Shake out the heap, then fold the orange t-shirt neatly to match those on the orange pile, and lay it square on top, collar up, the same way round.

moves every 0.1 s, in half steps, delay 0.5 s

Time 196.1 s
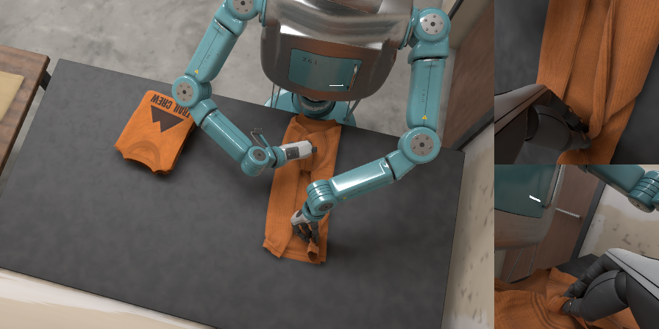C572 R545875393535584542593463497000t514537625i521549625m504547624e458835421 L546876320536575444579444476000t515463626i521447626m505447626e609809368

hold
hold
R506488498
R516476497498502504500
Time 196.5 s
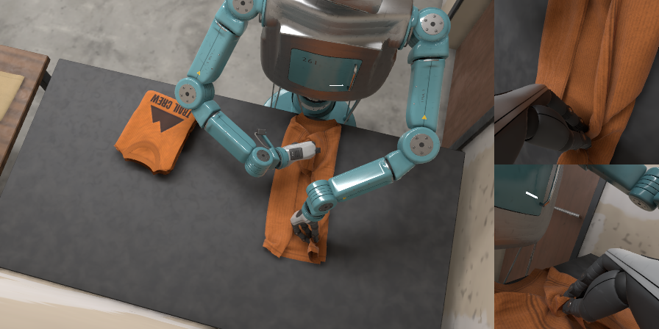C572 R547875393535584542593463497000t514537625i521549625m504547624e459835421 L546876320536575444579444476000t515463626i521447626m505447626e609809368

R528464496496506508500
R538458496493506512500e502474470
R549456493491506513500e512470461
R557460491491508513500e525470457
R563466490491508515500
R569474490491508517500
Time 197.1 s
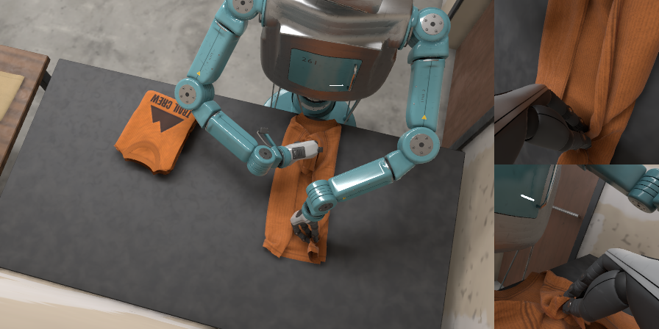C572 R549872392533585541594465496000t514537625i521549625m504547624e459834420 L546876320536575444579444476000t515463626i521447626m505447626e609809368

R569484488493508518500
R563496488495508514500
R555504489495506512500
R547508493493504510500
